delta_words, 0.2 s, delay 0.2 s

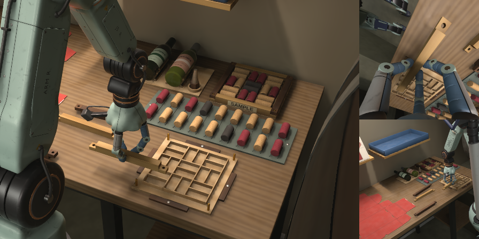R -105 832 910, -2 100 -4, 37 5 93, 19, tips 0 -21 147, 13 8 146, -13 8 146. Base. Camera 915, 2 62 78, 100 -3 0

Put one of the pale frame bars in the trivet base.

R right 83 down 6 near 47 tipright 1 close 15t500509497i500494499m500494499 B500500500
